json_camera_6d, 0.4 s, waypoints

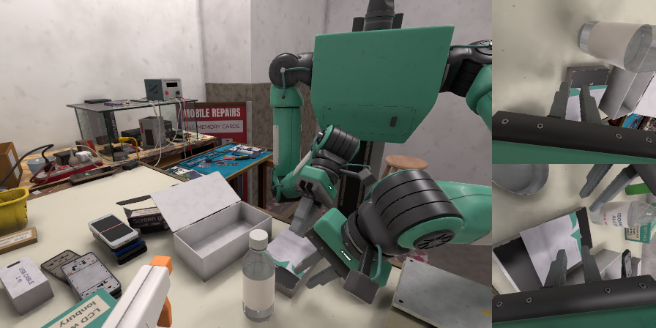R 109 134 510, -47 85 -22, -50 -46 -73, 22. L 105 188 419, -44 65 62, -64 -71 29, 18. Camera 376, -2 -94 -35
{"right": {"position": [0.109, 0.134, 0.510], "rotation": [0.727, 0.233, -0.645, -0.500, -0.465, -0.731], "gripper": 0.022}, "left": {"position": [0.105, 0.188, 0.419], "rotation": [-0.631, 0.271, -0.727, -0.641, -0.710, 0.291], "gripper": 0.018}}

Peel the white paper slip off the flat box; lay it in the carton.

{"right": {"position": [0.106, 0.150, 0.520], "rotation": [0.727, 0.234, -0.645, -0.499, -0.465, -0.731], "gripper": 0.022}, "left": {"position": [0.093, 0.205, 0.435], "rotation": [-0.631, 0.271, -0.727, -0.641, -0.710, 0.291], "gripper": 0.018}}
